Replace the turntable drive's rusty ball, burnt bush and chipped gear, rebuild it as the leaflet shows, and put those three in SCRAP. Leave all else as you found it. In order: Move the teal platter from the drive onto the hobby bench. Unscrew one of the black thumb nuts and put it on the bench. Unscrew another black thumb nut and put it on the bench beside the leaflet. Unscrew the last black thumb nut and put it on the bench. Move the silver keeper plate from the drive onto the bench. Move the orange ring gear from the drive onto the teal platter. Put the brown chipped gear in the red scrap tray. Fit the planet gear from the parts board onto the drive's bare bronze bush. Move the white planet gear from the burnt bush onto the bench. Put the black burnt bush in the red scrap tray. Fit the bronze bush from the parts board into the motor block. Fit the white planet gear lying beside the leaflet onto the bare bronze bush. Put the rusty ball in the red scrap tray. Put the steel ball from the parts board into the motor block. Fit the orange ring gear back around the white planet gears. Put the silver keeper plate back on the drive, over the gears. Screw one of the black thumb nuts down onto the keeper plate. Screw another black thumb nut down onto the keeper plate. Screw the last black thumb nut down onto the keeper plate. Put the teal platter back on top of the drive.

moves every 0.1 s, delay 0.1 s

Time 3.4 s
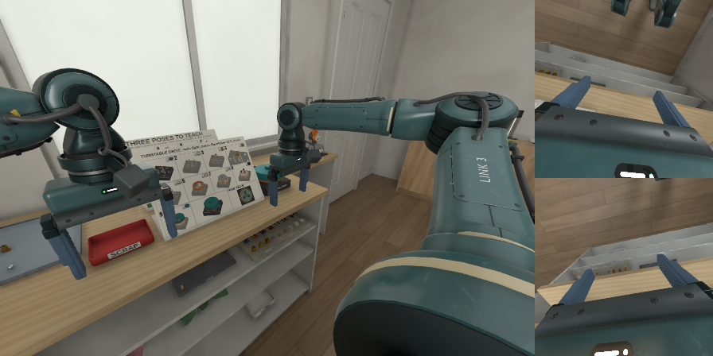C524 R515569372500600500426500433110e577513328 L447559310500600500426500433110e406520249

hold
R500498500 L500498500
R500493500e500493500 L500493500e500493500
R500485500e500484500 L500485500e500485500
R500478500e500478500 L500478500e500478500
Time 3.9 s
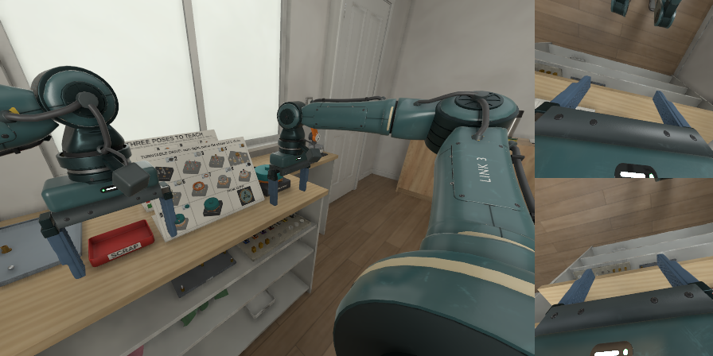C524 R515569372500600500426500433110e576513328 L447558310500600500426500433110e407520249

R500473500e500476499 L500473500e501476500
R500474500e500477499 L500474500e501476500
R500477500e500478500 L500477500e501478500
R500479500e500479500 L500479500e500479500
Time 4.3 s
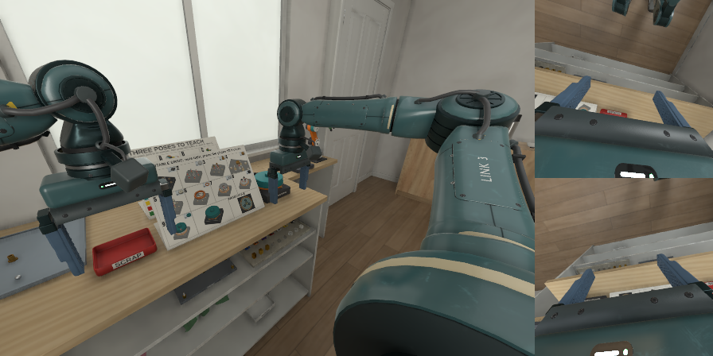C524 R515568372500600500426500433110e576514328 L447557310500600500425500433110e407520249

R500480500e500479500 L500479500e500479500
R500479500e500479500 L500479500e500478500
R500479500e500479500 L500479500e500479500
R500480500e500479500 L500480500e500480500
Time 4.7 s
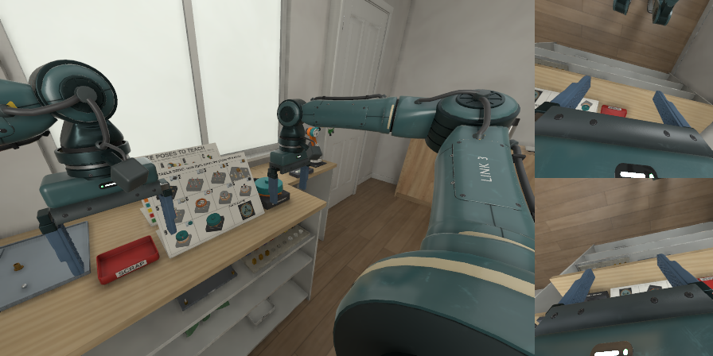C524 R515568372500600500426500433110e576514328 L447557310500600500426500433110e407520249

R500481500e500480500 L500480500e500480500
R500480500e500480500 L500481500e500480500
R500483500e501482501 L500484500e499482500
R500490500e501486501 L500490500e498487500
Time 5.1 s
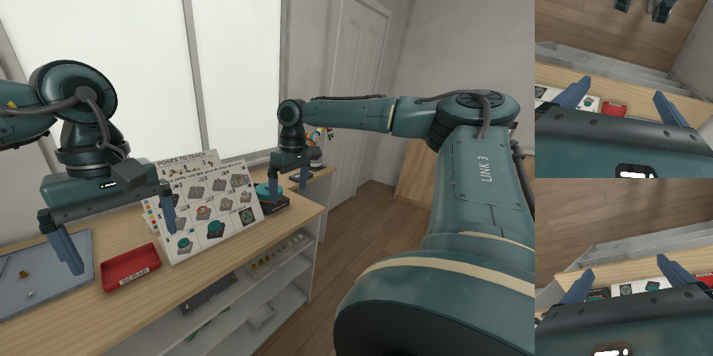C524 R515568372500600500426500433110e576513328 L447558310500600500426500433110e407519249

hold
hold
hold
hold
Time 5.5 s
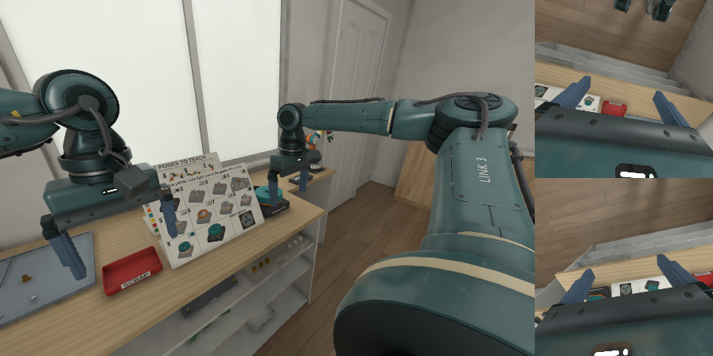C524 R516570372500600500426500433110e577513328 L447559310500600500426500433110e406520249

hold
hold
B501497501
B503493502
B505489504
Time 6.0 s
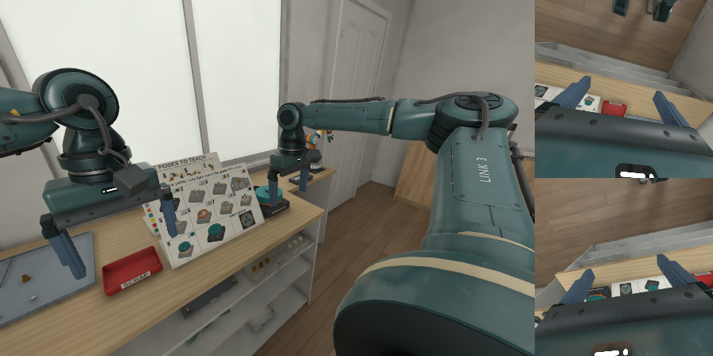C524 R516569372500600500426500433110e577513329 L447559310500600500426500433110e407520250

B507486505
B509483506
B510480507
B511477509
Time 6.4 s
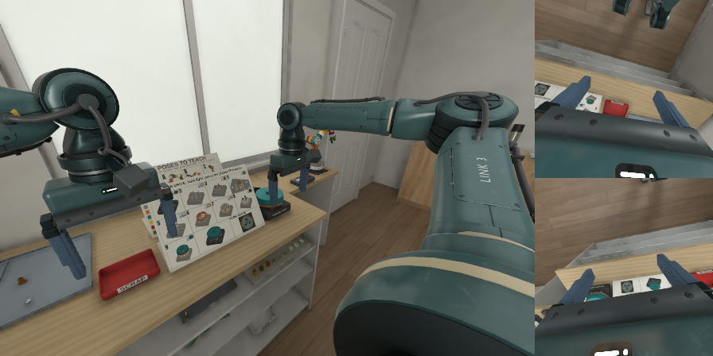C524 R515569372500600500426500433110e577513330 L447559310500600500426500433110e407520250

B513474510
B514471511
B515469511
B516467512
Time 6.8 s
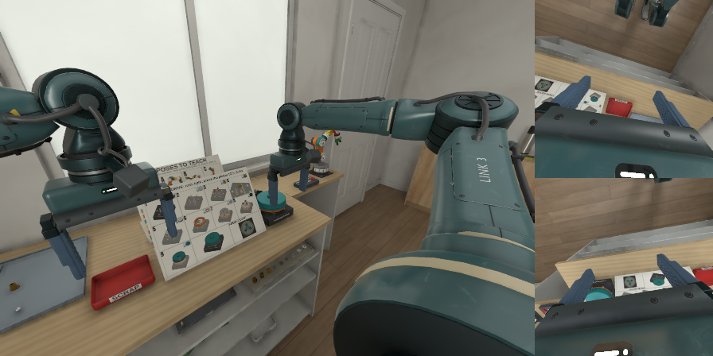C524 R515569372500600500426500433110e577513328 L447559310500600500426500433110e407520249

B518465513
B519463514
B519462514
B519461514
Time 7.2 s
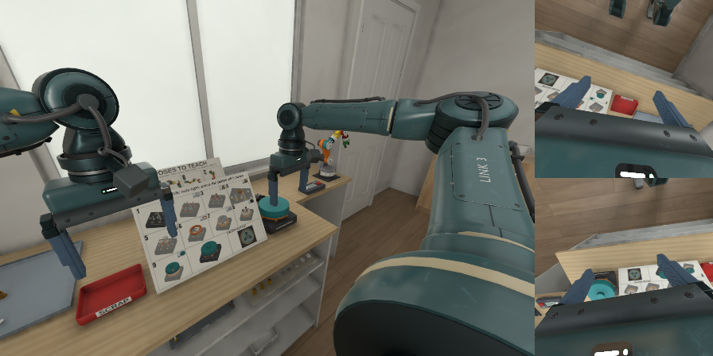C524 R516569372500600500426500433110e577513331 L447559310500600500426500433110e407520251

B520460515
B520459515
B520459515
B520460515
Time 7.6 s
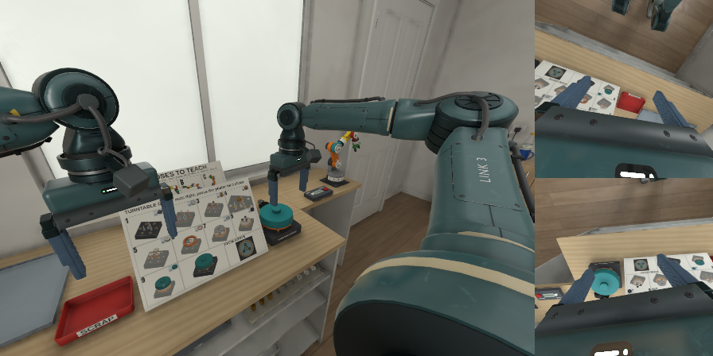C524 R516569372500600500426500433110e577513331 L447559310500600500426500433110e407520251

B520460515
B520461514
B519462514
B518463513
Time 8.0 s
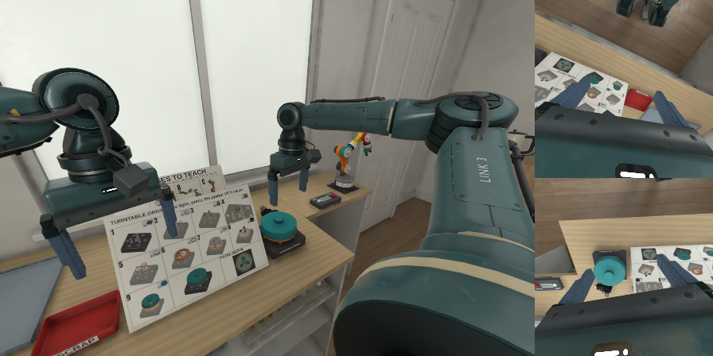C524 R515569372500600500426500433110e577513331 L447559310500600500426500433110e407520250

B517465513
B516467512
B516469512
B514471511
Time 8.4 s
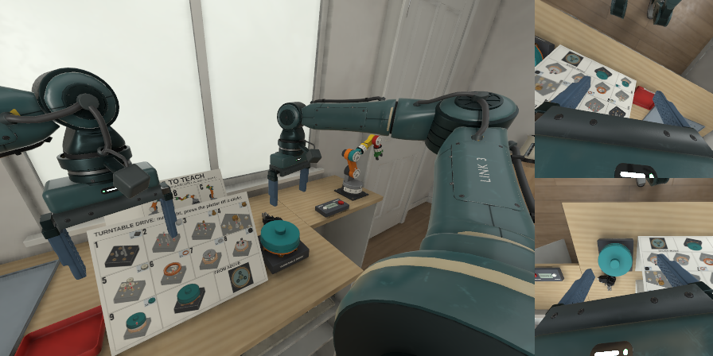C524 R515569372500600500426500433110e577513330 L447559310500600500426500433110e407520250

B513474509
B511477508
B510481507
B508484506
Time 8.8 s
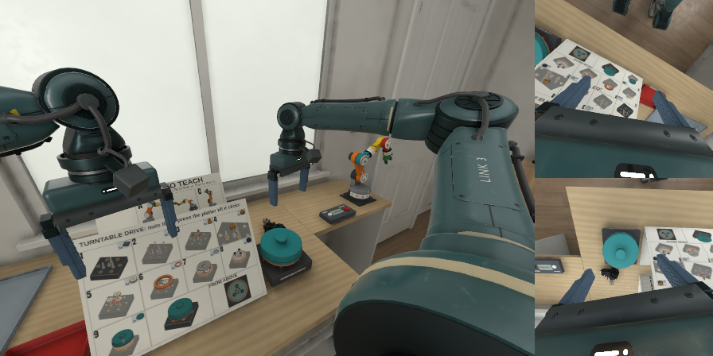C524 R515569372500600500426500433110e577513329 L447559310500600500426500433110e407520250

B506487505
B505490504
B503493503
hold
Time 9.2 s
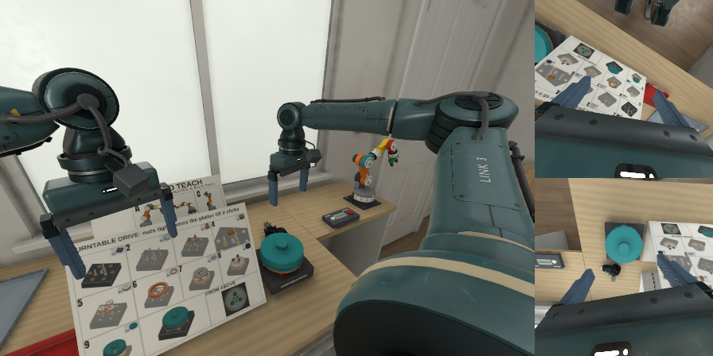C524 R515569372500600500426500433110e576513329 L447559310500600500426500433110e406520249

hold
hold
hold
hold
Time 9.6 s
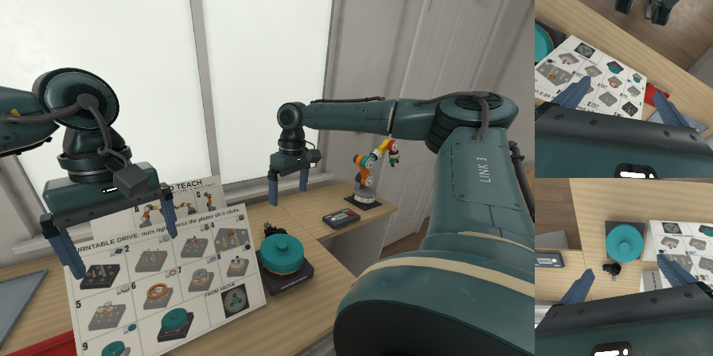C524 R515569372500600500426500433110e577513328 L447559310500600500426500433110e406520249

hold
hold
R499512502500511500460
R498527504500524500460
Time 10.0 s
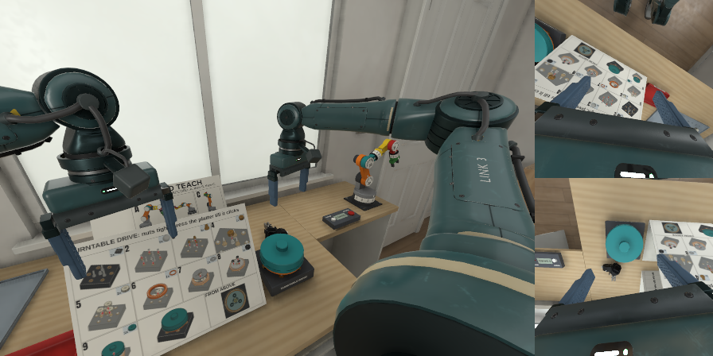C524 R515570372500600500425500434110e577513328 L447559310500600500426500433110e406520249

R496542506500538500460
R495552507500548500461
R495557507500552500500
R496556507501551501500
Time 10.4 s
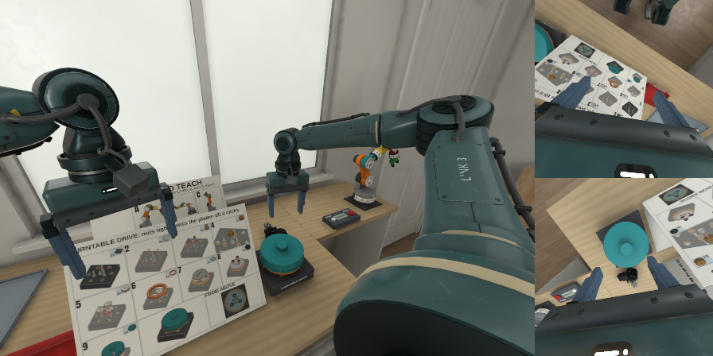C524 R514591374501600499400501495070e571515332 L447559310500600500426500433110e407520249

R497546506501542501500
R497534505500531501500
R498518503500517501500
R499507501
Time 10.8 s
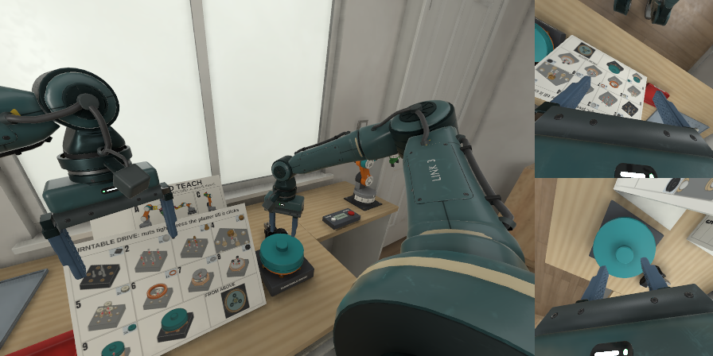C524 R513606376500600499409500540058e566517336 L447559310500600500426500433110e407520249

hold
R500500500500500500500
R500502500
R499515499
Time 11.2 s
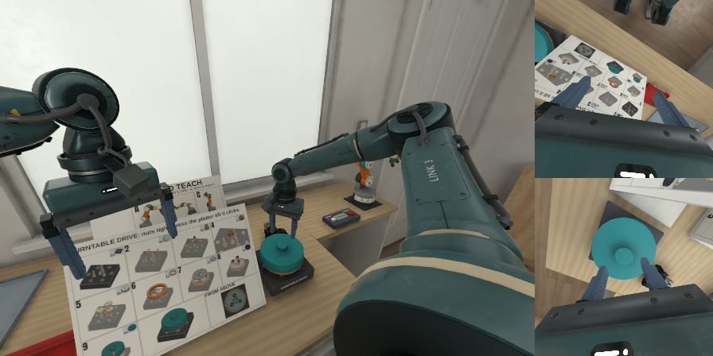C524 R513606376500600500409500541058e566517336 L447559310500600500426500433110e407520249

R499528499501499500500
R500531499
R500524499
R500514500500500500500
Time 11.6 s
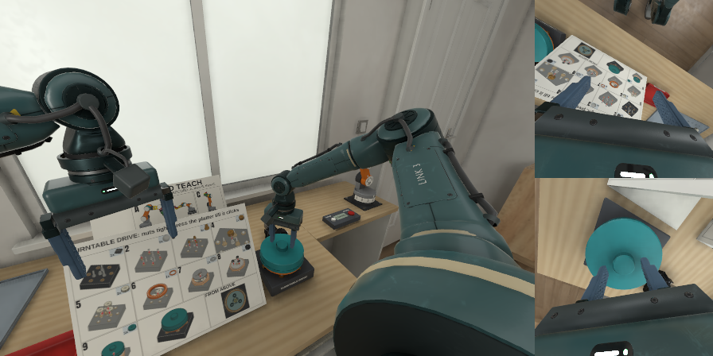C524 R512617376500600500409500540058e563521339 L447559310500600500426500433110e407520249

R500508500500500500475
hold
hold
hold
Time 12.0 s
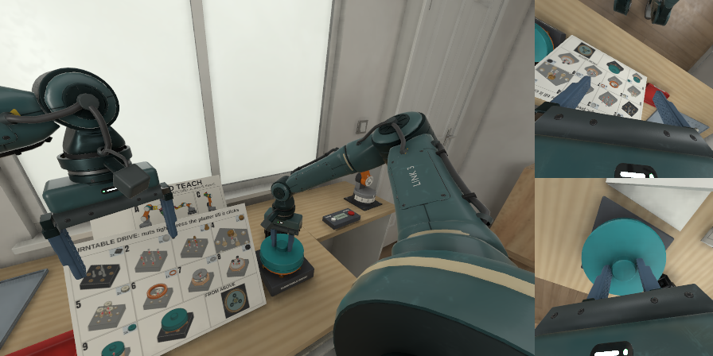C524 R512619376500600500409500540040e562522339 L447559310500600500426500433110e406520249

hold
hold
R500499500500500500492
R500495500
R500489500
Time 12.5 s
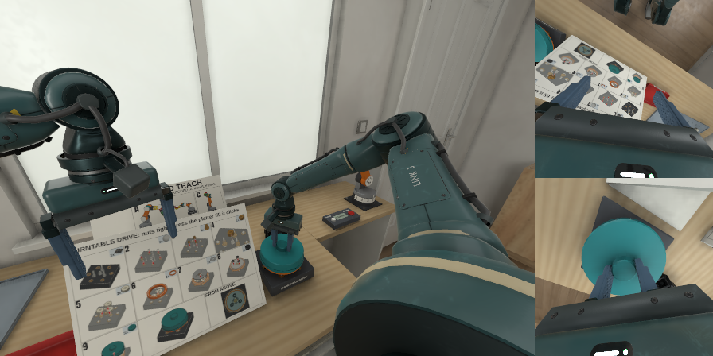C524 R512619376500600500409500540039e562522339 L447559310500600500426500433110e406520249

R500479500
R502474499500502500500
R514472495500512500500
R529475489500524500500
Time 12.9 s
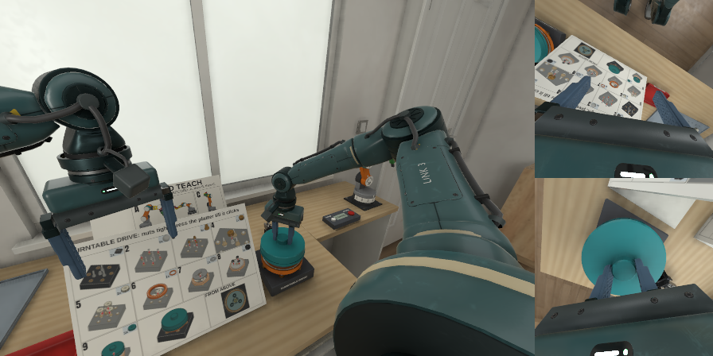C524 R515609375500600500411500546039e568518336 L448559310500600500426500433110e407520249

R542484484500534500500e540494476
R549493482499540500500e539494472
R553498480499544500500e534488468
R554501479499546499500e524480467
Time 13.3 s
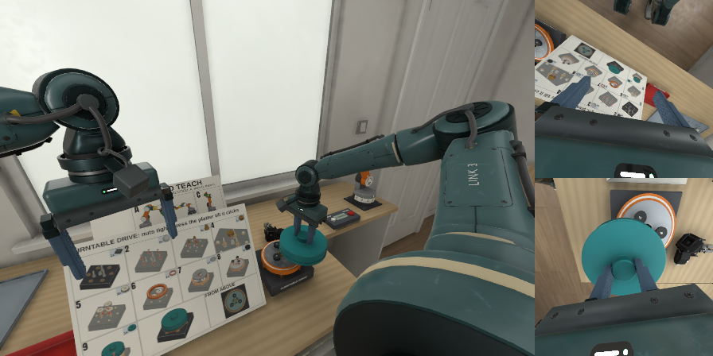C524 R533605368499600500448499585039e584515324 L447559310500600499426500433110e406520249

R556507479500547499500e514474469
R557520480500546499500e507478476
R550535482500541499500
R535551487500529499500
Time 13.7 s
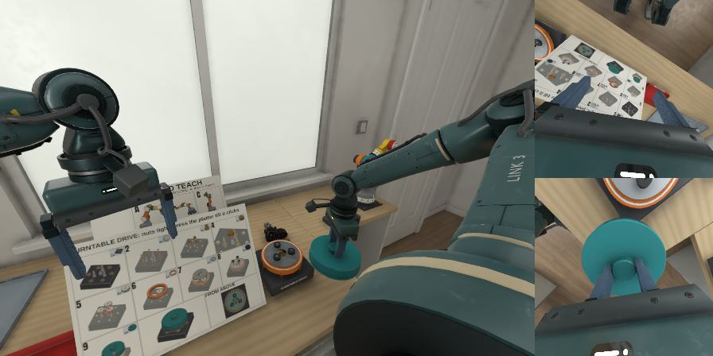C524 R555613360500600500510500599039e588508315 L447559310500600500426500433110e406520249

R520556493500516500500
R509548497500506500500
R503533499
R500515500
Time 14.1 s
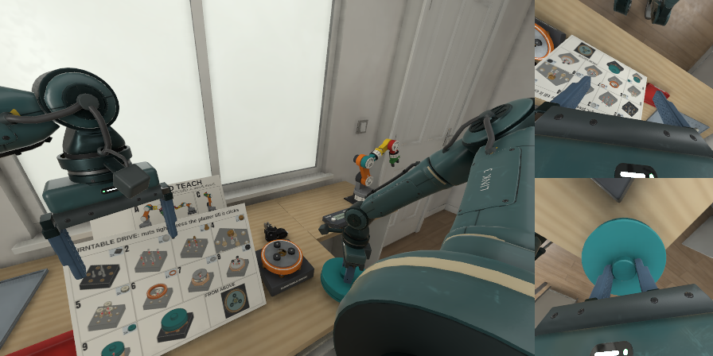C524 R560632357500600500525500597039e588516320 L447559310500600500426500433110e406520249

hold
R499499500500500500500
hold
hold
R500502500
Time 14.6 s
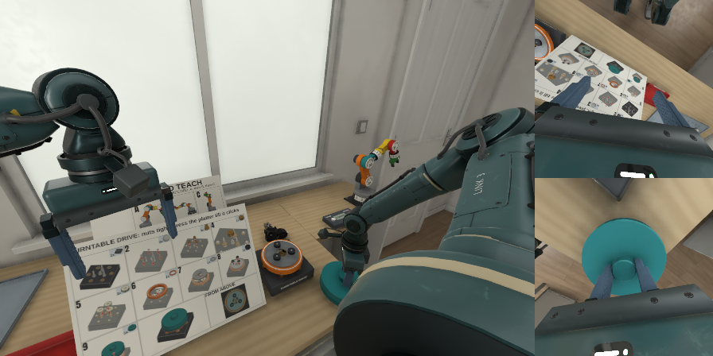C524 R560634358500600500524500597039e588519322 L447559310500600500426500433110e406520249

R500504500
R500505500
R500505500
R500505500
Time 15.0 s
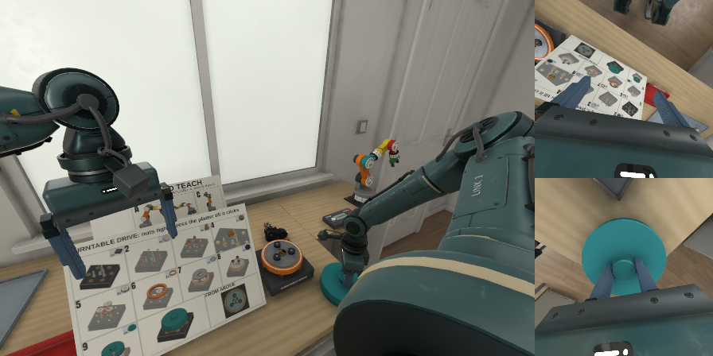C524 R560636358500600500524500597039e588521323 L447559310500600500426500433110e406520249

R500499500
hold
hold
hold
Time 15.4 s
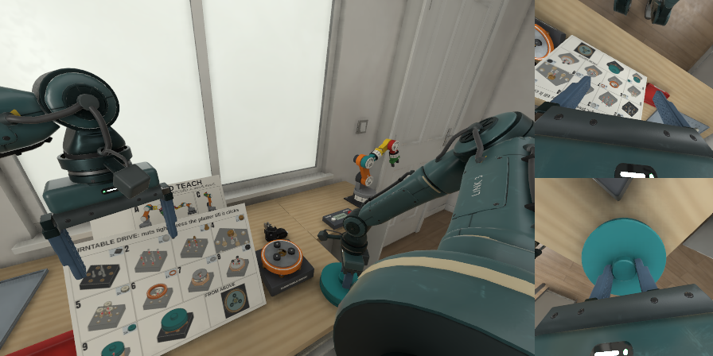C524 R560636358500600500524500597039e588521323 L447559310500600500426500433110e406520249

hold
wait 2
Re507505496
Re512510493
Re514513492
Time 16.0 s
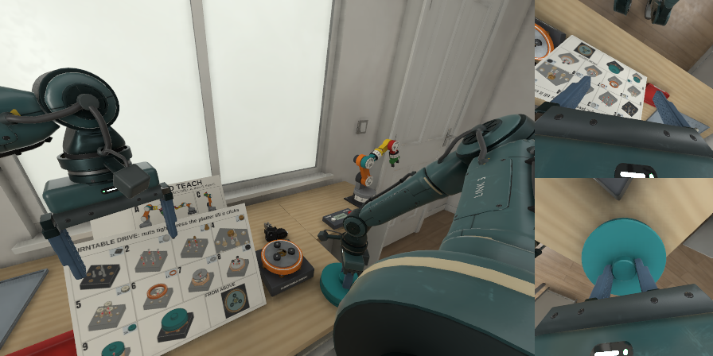C524 R560636358500600500524500597039e591523321 L447559310500600500426500433110e406520249

Re513512492
Re511512493
Re510511493
R501500499e510512493
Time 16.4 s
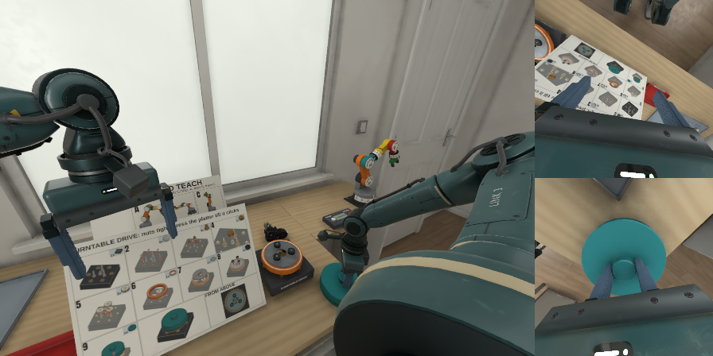C524 R560636358500600500524500597039e595526319 L447559310500600500426500433110e406520249

Re508510494
Re507510495
Re506509495
hold
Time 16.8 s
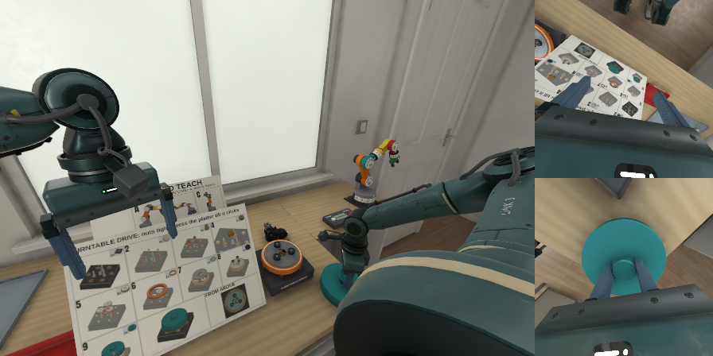C524 R560636358500600500524500597039e599532316 L447559310500600500426500433110e406520249

hold
hold
R500499500500500500511
R500500501
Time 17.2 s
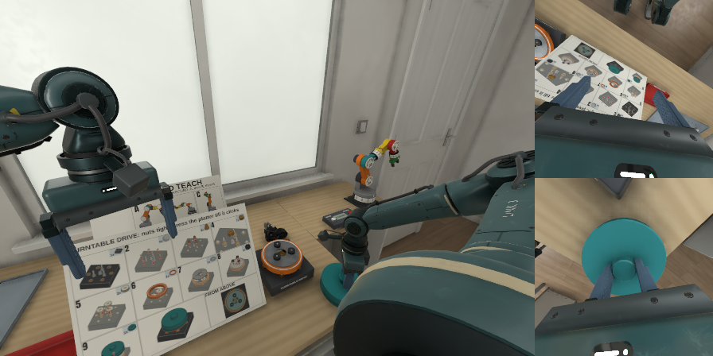C524 R560636357500600500524500597040e599532316 L447559310500600500426500433110e407520249

R500500501500501500500
R500497500
R500493500
R500488500
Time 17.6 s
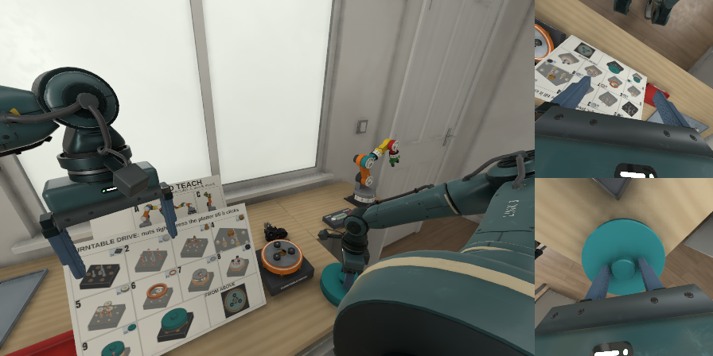C524 R560634358500600500525500597050e599531315 L447559310500600500426500433110e407520249

R498484501500499500486
R491479504500493500500
R480476509500485500500
R466477517500473500500
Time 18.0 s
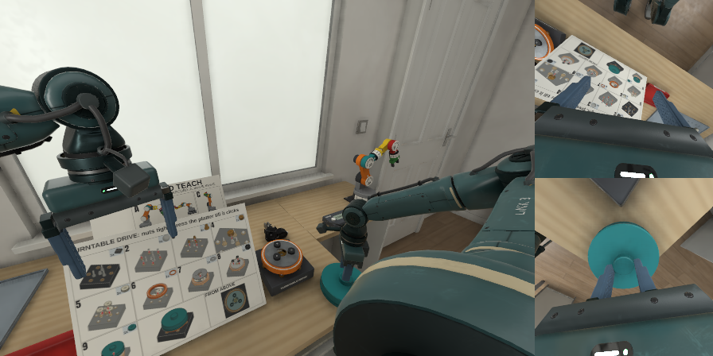C524 R556626360500600500515500599036e600530314 L447559310500600500426500433110e407520249

R454480523500464500500
R448484525500460500500
R447487526500459500500
R447489526499458500500
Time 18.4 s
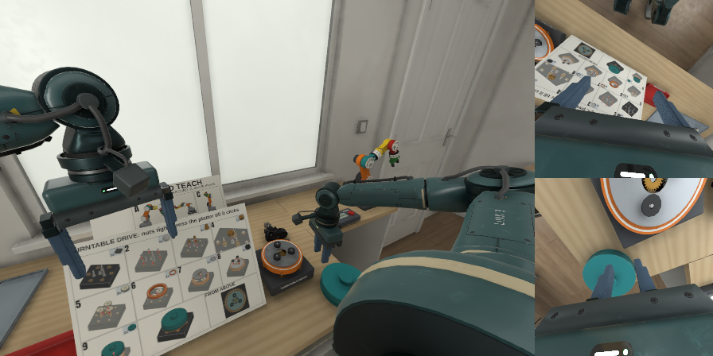C524 R536619370500600500461500592036e594546324 L447559310500600500426500433110e407520249

R447490526500458500500e460551530
R447493525500459500500e453542528
R451498524500461500500e451530525
R464507517500471499500e462521516
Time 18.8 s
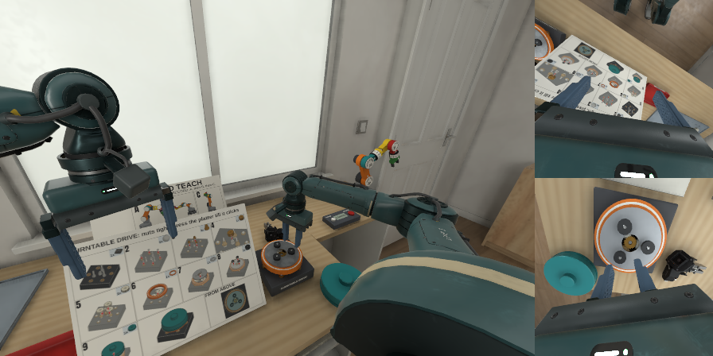C524 R515616380500600499416500555036e576565336 L447559310500600500426500433110e407520249

R478512511501482500500
R490510505501491500500
hold
hold
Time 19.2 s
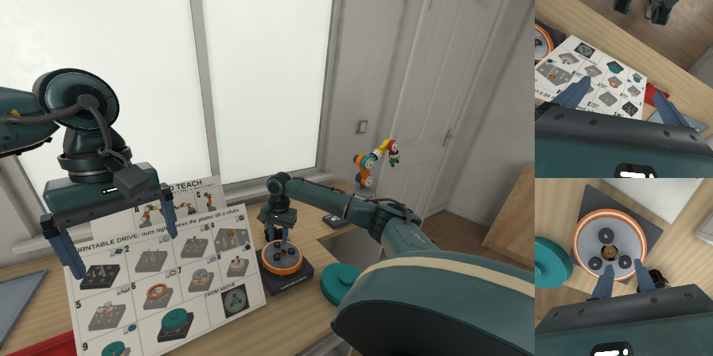C524 R509619384500600500408500539036e569568339 L447559310500600500426500433110e406520249

hold
R499508500
R499516500
R499515500500500501500
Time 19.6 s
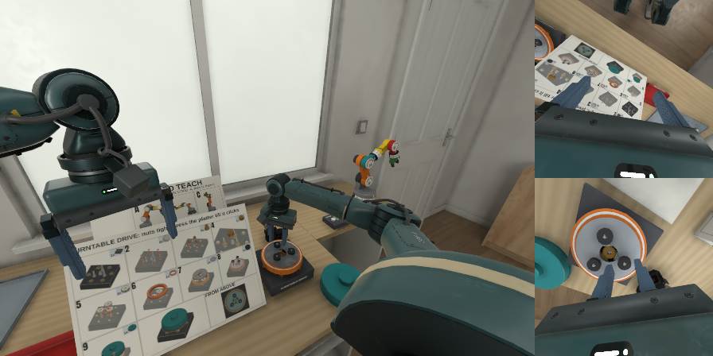C524 R509622384500600500408500540036e569569338 L447559310500600500426500433110e406520249

R500508501500500501483
hold
R500501500
hold
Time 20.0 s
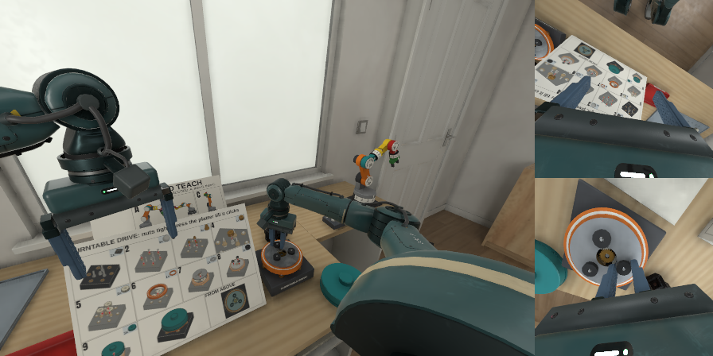C524 R508624384499600500408499540024e569570338 L447559310500600500426500433110e406520249

R500500499500496500500
R500500499500476500500
R500500500500454500495
R500500500500442500500
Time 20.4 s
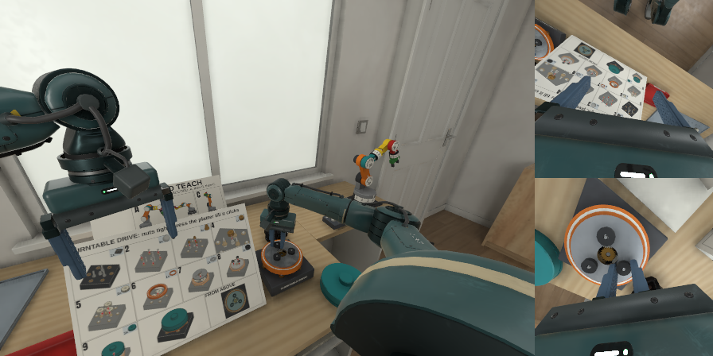C524 R508624384499600500400499508024e569570338 L447559310500600500426500433110e406520249

R500500500501440500500
R500500500501440500500
R501500500501440500500
R501500500500439500500
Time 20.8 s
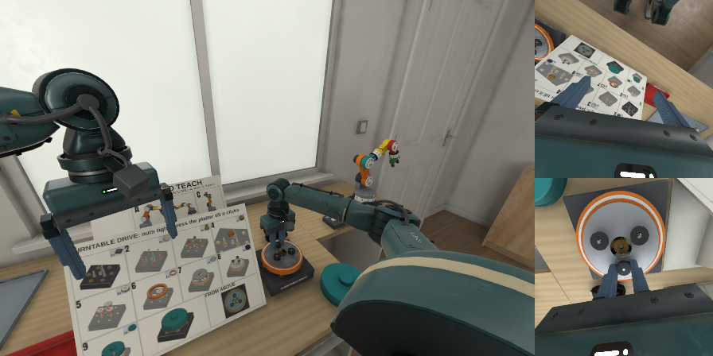C524 R508624384499600500421499438024e569569338 L447559310500600500426500433110e406520249

R501500500500439500500
R501500500501440500500e502494501
R501500500501440500500
R501500501501440499500
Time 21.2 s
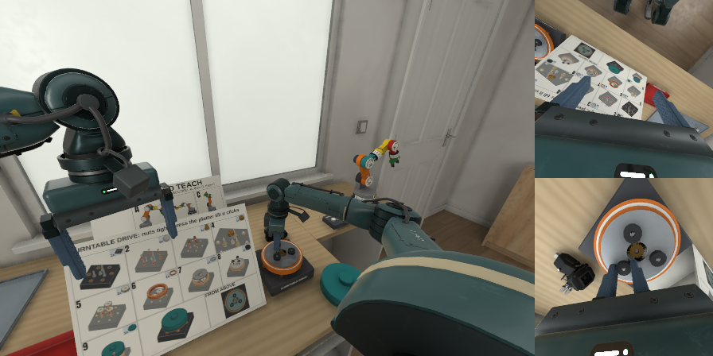C524 R508624383499600500507500400024e569567339 L447559310500600500426500433110e407520249

R501500501501440499500
R501500501501439500500
R501500501501439500500
R501500501501440500500
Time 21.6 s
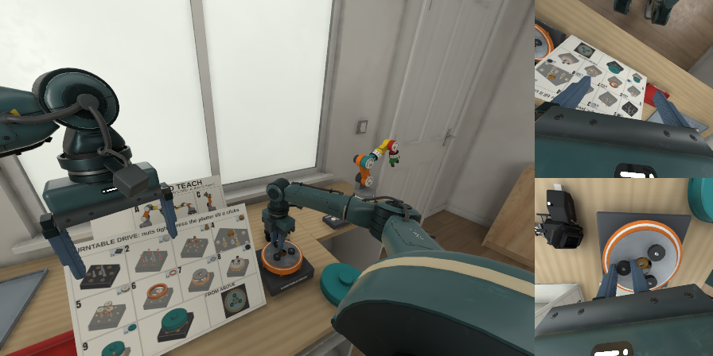C524 R508624383499600500574500433024e569567339 L447559310500600500426500433110e407520249

R501500501501440500500
R501500501501440500500
R500500501501440500500
R500500501501439500500e501494501
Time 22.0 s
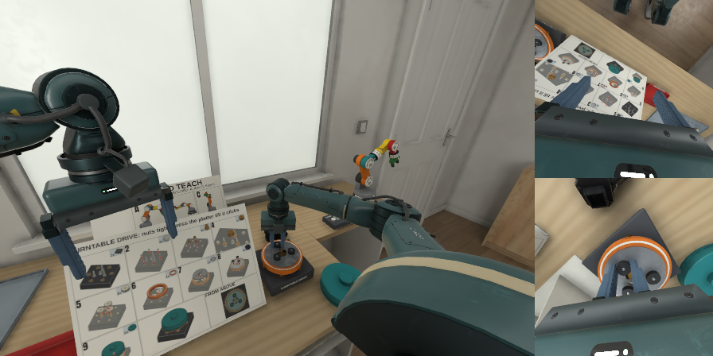C524 R508624383500600500599500512024e569566339 L447559310500600500426500433110e407520249

R500500501501443501500
R500500501500464501500
R500500501500486500500
hold
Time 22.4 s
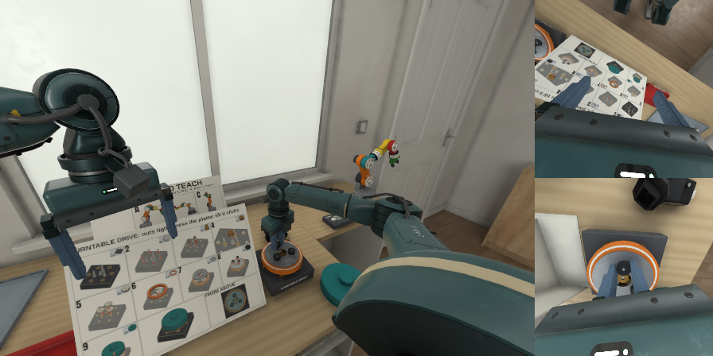C524 R509624383500600500572500569024e570565339 L448559310500600500426500433110e407520249

hold
R500500501500524500512
R500500501500548500500
R499500500500560500500
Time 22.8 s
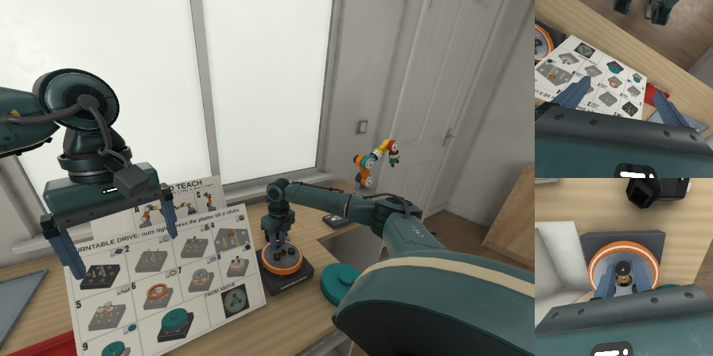C524 R509624384499600500590500543036e569565339 L447559310500600500426500433110e406520249

R499500499500560500500
R500500500500560500500
R500500500500560500500
R500500500500561500500
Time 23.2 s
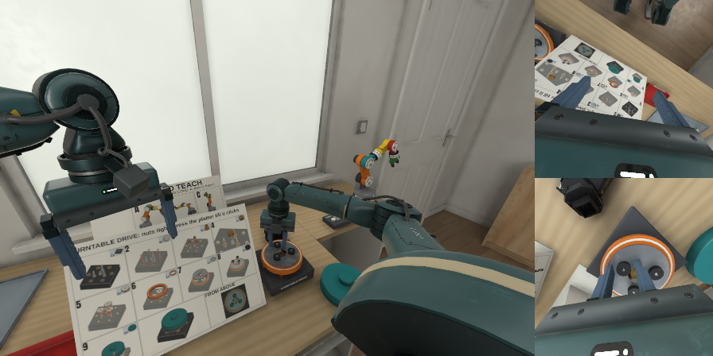C524 R509624384500600500595500470036e569566339 L447559310500600500426500433110e406520249

R500500500500561500500e500500500
R500500500500560500500
R500500500499560500500
R500501499499560500500
